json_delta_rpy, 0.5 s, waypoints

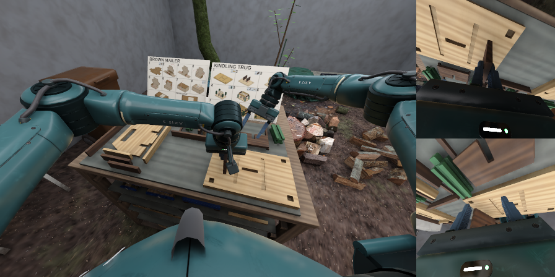R 549 -232 111, -24 43 -87, -61 -76 -21, 67. L 410 -97 122, 28 -12 -95, 24 97 -5, 12. Base. Head -6 43. Camera 112 -8 491, 73 -7 -68, -10 -100 0

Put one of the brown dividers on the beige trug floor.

{"right": {"position": {"x": 32.9, "y": -75.5, "z": -24.0}, "rotation": {"roll": -23.6, "pitch": -12.1, "yaw": 18.8}}, "left": {"position": {"x": -24.9, "y": -49.8, "z": -20.0}, "rotation": {"roll": 12.8, "pitch": -2.5, "yaw": -5.5}, "grip": 0.00}, "base": {"forward": 0.2, "left": -0.4, "turn_left": 0.0}}
